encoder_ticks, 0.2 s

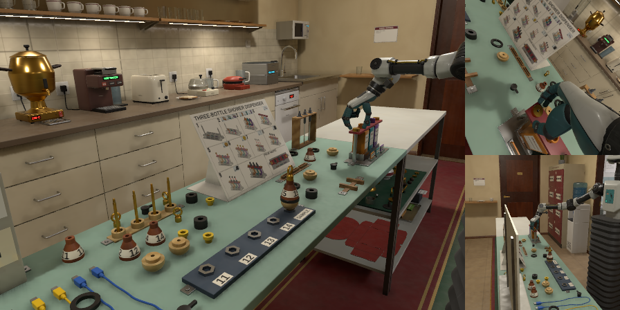R joints 21 56 54 77 -63 -49, 423 -639 155, -2 0 -100, 97 23 -2, 38, tips 15 20 124, 24 73 125, 7 73 125, -10 41 66, -21 39 60. Torso joints 459. Base. Camera 333 780 459, 39 -87 -29, -92 -40 -3
2287,2684,2657,2924,1326,1489,38,15,20,124,24,73,125,7,73,125,-10,41,66,-21,39,60,459,0,0,2048

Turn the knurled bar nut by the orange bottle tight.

2359,2664,2565,2932,1280,1349,38,15,21,124,24,73,125,7,73,125,-10,41,66,-22,39,59,459,0,0,2048
